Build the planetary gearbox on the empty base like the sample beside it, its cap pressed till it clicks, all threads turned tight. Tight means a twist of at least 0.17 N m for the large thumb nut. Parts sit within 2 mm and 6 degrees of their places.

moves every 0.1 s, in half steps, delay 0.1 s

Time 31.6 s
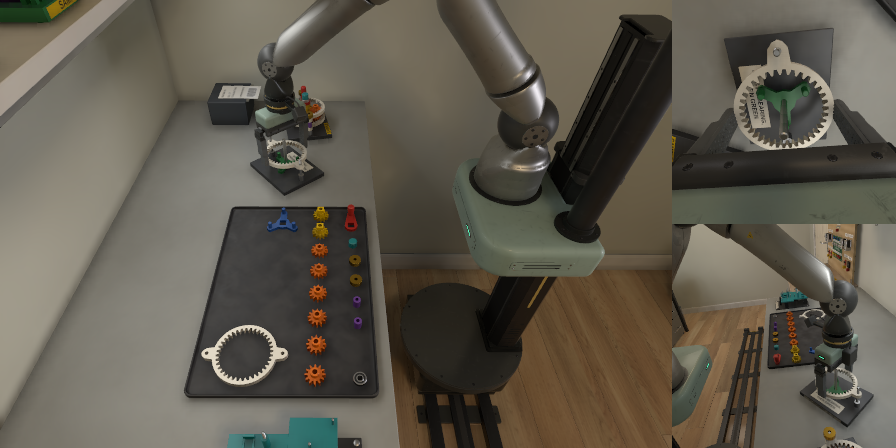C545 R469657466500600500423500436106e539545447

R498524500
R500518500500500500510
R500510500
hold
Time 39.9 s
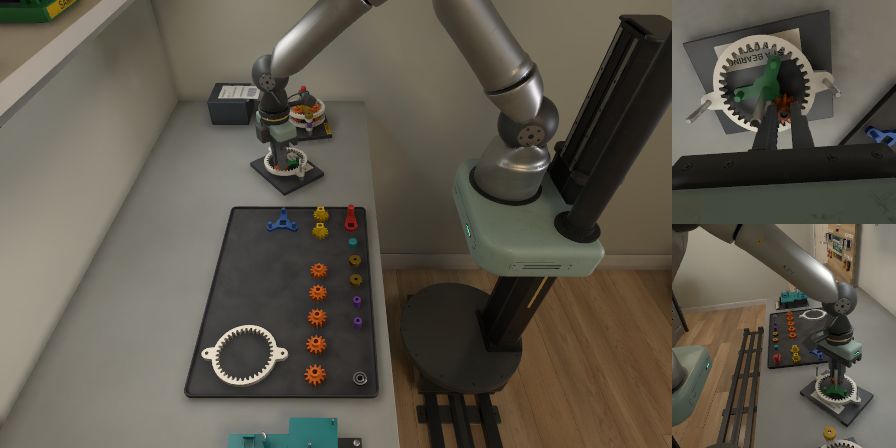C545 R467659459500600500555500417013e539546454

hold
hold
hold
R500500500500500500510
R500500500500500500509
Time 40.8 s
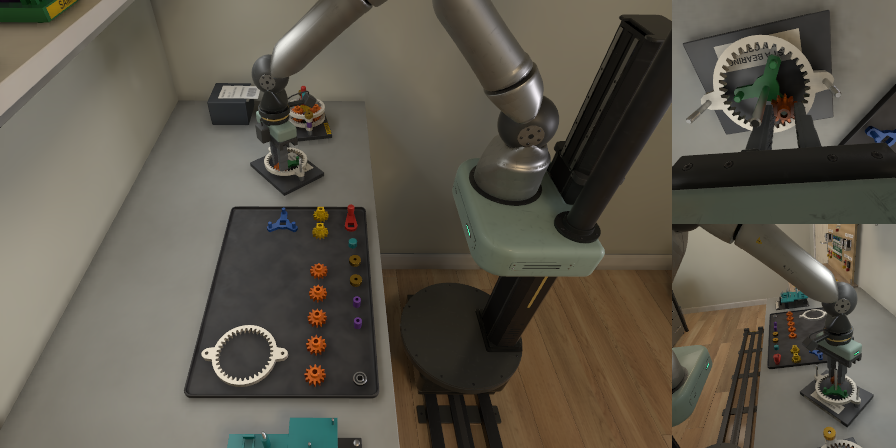C545 R467659459500600500555500417022e539545454

R500452500
R500426500
R502422492500502500503
R507440480500504500500
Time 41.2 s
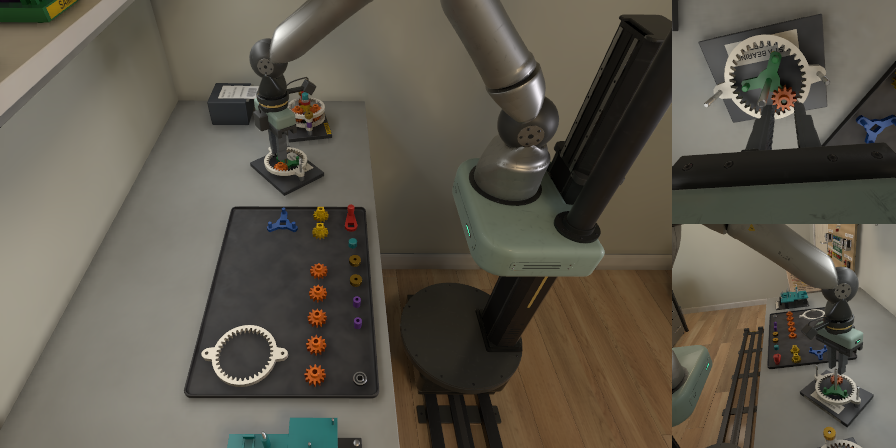C545 R467646459500600500555500417024e545540452

R514466456500508500500
R524488431500514500500
R529502413500518498500
R531508407500518498500
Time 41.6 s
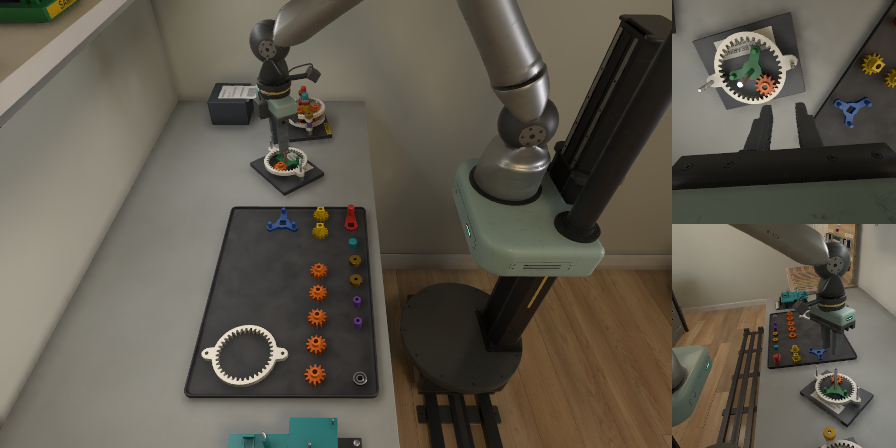C545 R471640447500600500548500412025e550537446

R531514407500518500500
R531518407500518500500
R531520407500518500500
R531522407500518500500
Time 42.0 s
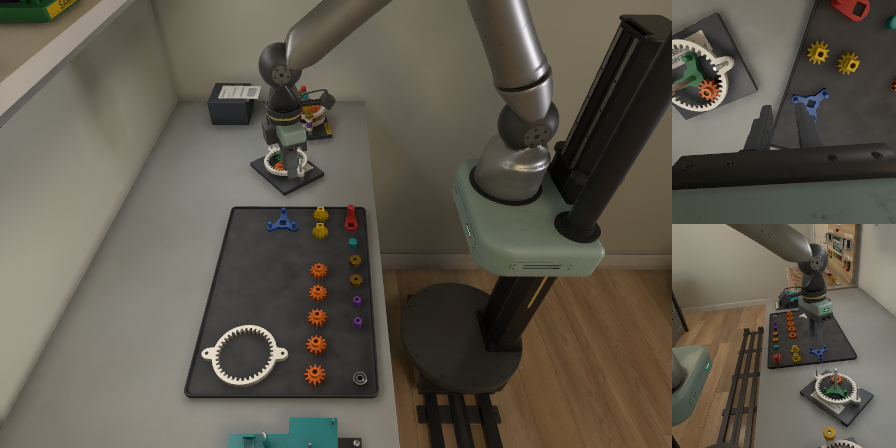C545 R478643426500600500535500406025e553535438

R531524409500518500500
R531526409498518500500
R531526409498518500500
R531524409500518500500
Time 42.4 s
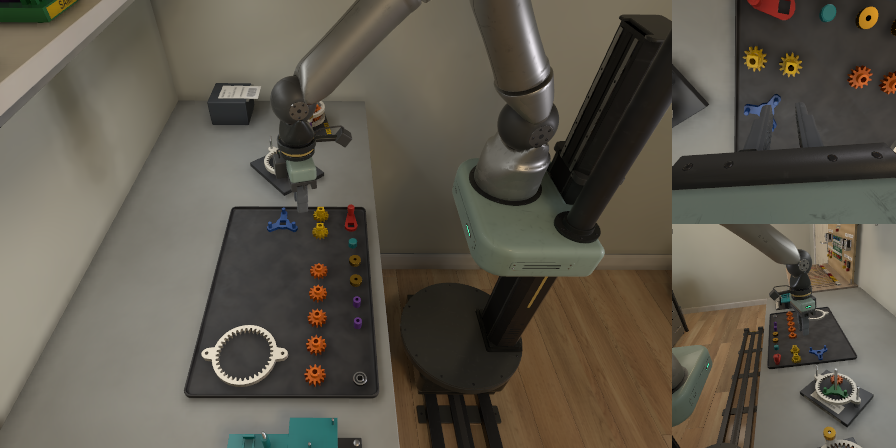C545 R485648405500600500521500402025e553536429

R529526409500518500500
R529530413500516500500
R522532433500512500500
R513534462498508500500
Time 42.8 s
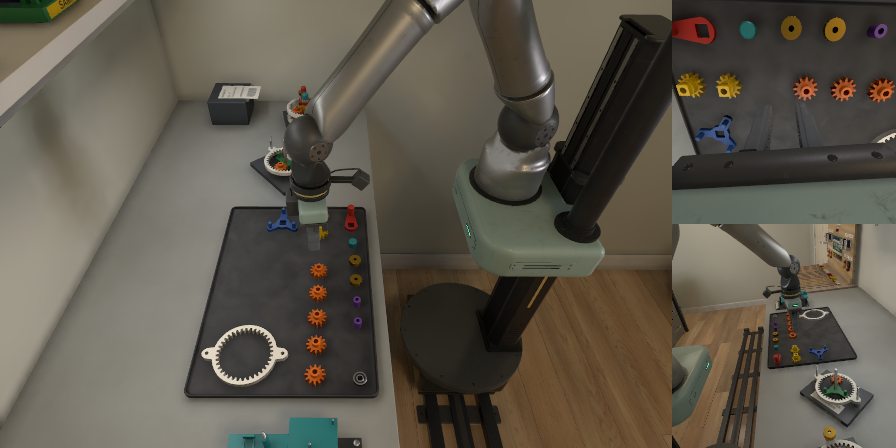C545 R491655386500600500509500400025e552539419

R506526486
R502510496
hold
hold
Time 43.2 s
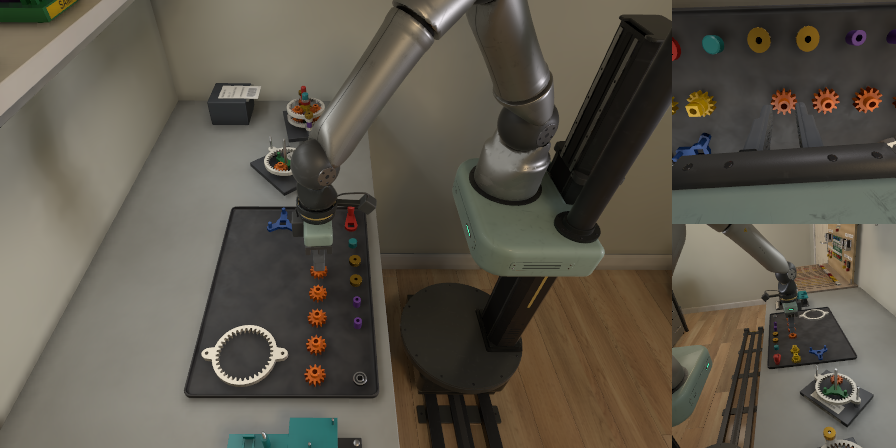C545 R492659383500600500506500400025e550540418

hold
R498512500500500500497
R498522502
R498526502
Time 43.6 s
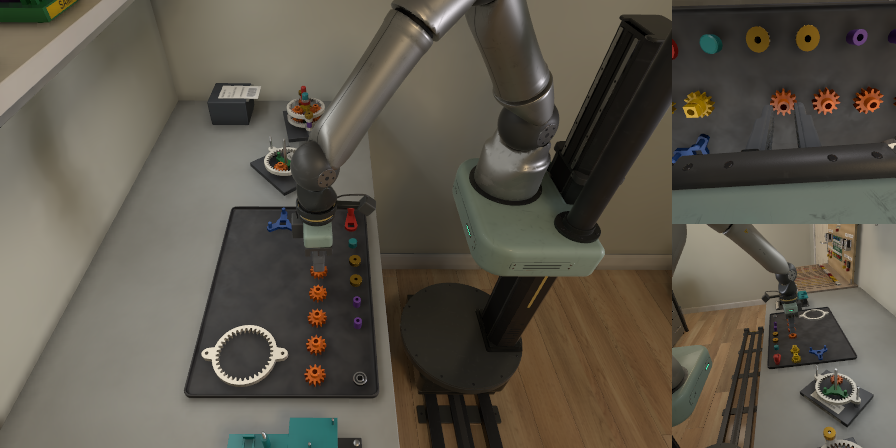C545 R492661383500600500506500400022e549541417

R500524500
R500516500
hold
hold
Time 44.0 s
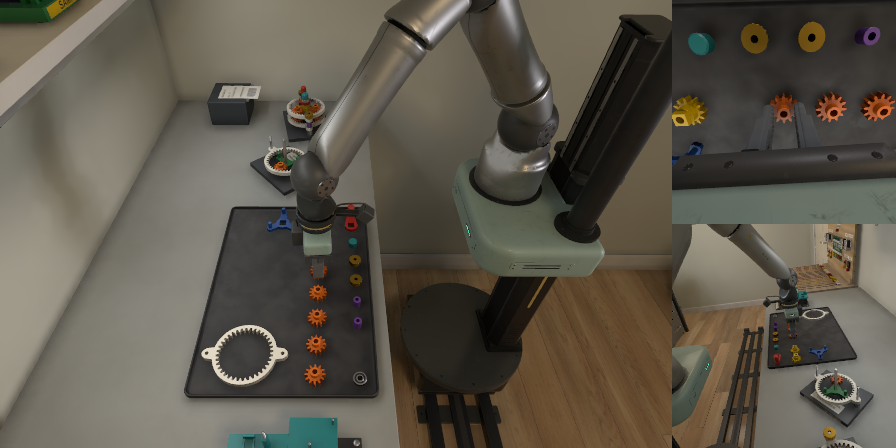C545 R492665383500600500506500400022e547543416

R500498500500500500484
hold
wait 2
R500498500
R500482500
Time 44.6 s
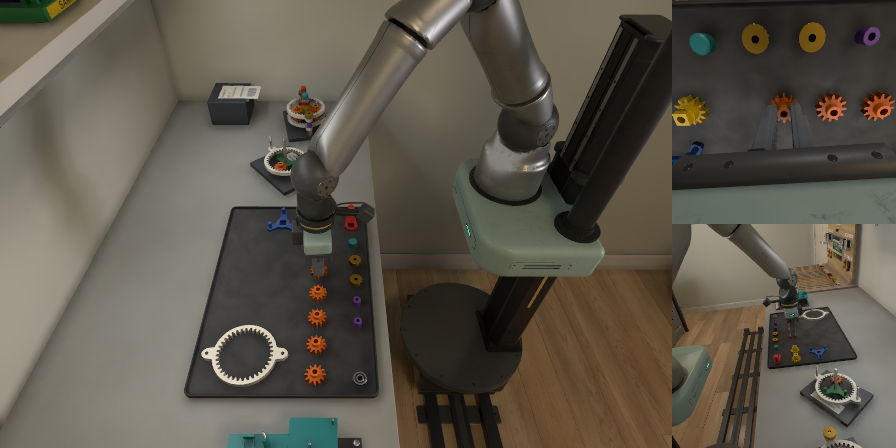C545 R492665383500600500506500400014e548543417

R500464502
R498444514
R495434532
R490446560500502500500
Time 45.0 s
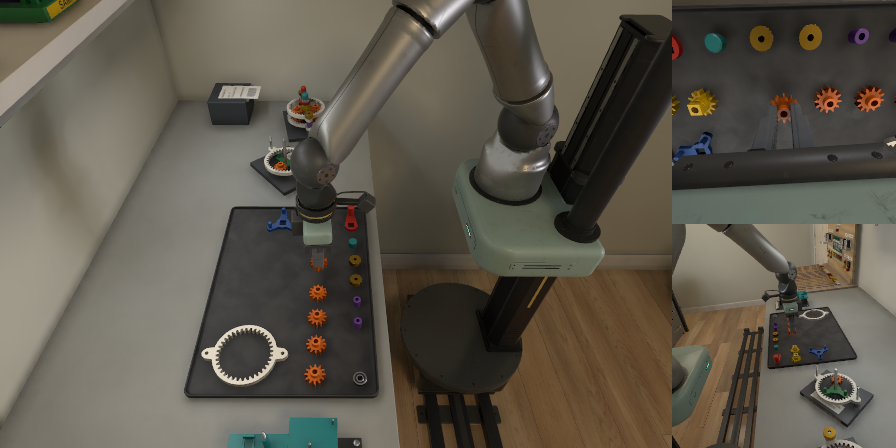C545 R491655385500600499506499400014e553538421

R485466586502504500500
R480474599500504498500
R480474599500504498500
R480476599500504500500
